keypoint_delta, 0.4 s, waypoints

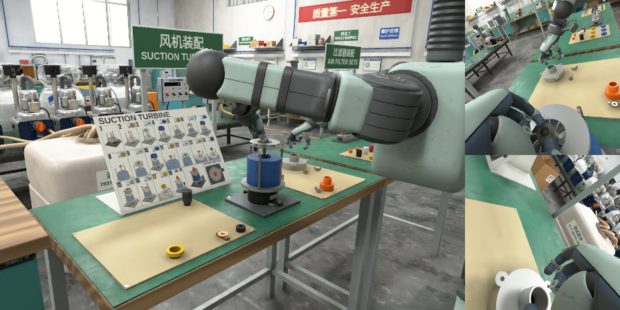R 269 332 1342, 0 100 0, -95 0 30, 27, tips 13 12 91, 13 66 92, 5 36 62, -8 33 55. L 103 225 1006, 44 90 0, -7 3 -100, 9, tips 14 -24 91, 15 -53 92, 6 -38 53, -8 -36 47. Base. Camera 416, 0 26 97, 100 -1 0

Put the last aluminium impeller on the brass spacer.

R500500500504500499496500501t500500500i500500500m500500499r500500500 L499503499501500509500501492t500487494i502513493m500500500r500501501 B500500500
